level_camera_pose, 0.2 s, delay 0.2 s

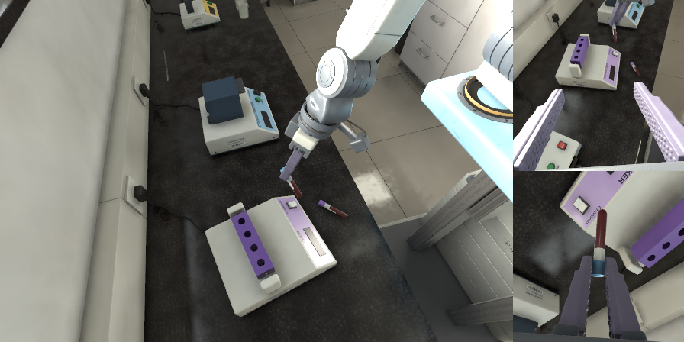R 11 475 312, -36 93 -5, -47 -23 -85, 14. L 217 286 -65, -51 55 66, 79 0 61, 80. Camera 1485, -10 83 55, 99 12 0
R503619328464593495453477415014 L554571234449555566579500561080

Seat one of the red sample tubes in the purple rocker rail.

R493612311448586501479488403000
